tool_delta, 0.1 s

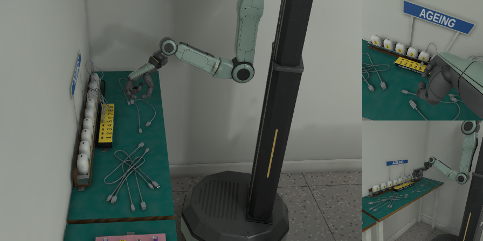R -149 979 1604, 1 94 -34, -100 1 0, 5, tips 22 39 129, 24 73 131, 8 53 89, -13 48 80. Base. Camera 1114, 2 56 83, 100 -4 0

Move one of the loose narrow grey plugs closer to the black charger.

R513497510503502491501i500500500m500500500r500500500 B500500500
